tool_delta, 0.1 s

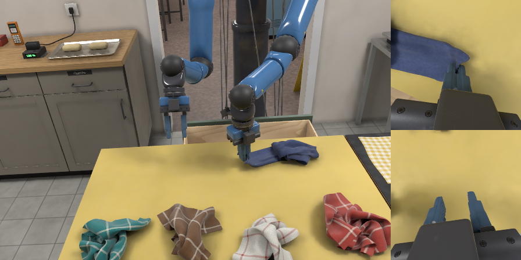R -107 626 956, -1 87 -50, -100 0 1, 40. L 111 710 930, 4 100 2, -92 4 -40, 4. Base. Camera 1547, -4 54 84, 100 7 0

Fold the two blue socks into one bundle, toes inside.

R500500500 L499495489497501501496 B500500500
